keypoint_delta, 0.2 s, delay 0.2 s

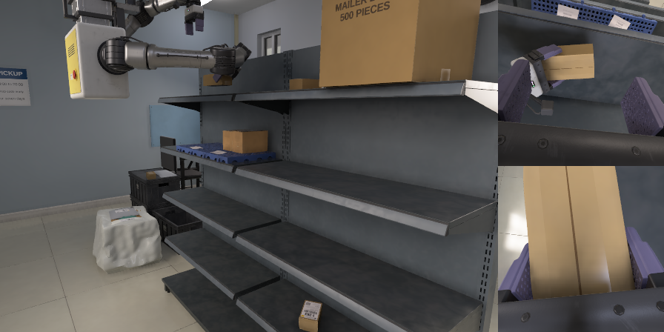R -137 -138 1714, -59 66 47, 63 0 78, 76. L -265 -362 1673, 0 100 0, -59 0 81, 94. Base. Camera 915, 0 18 98, 100 0 0

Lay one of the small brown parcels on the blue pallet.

R498500488503500504498499498 L500500500
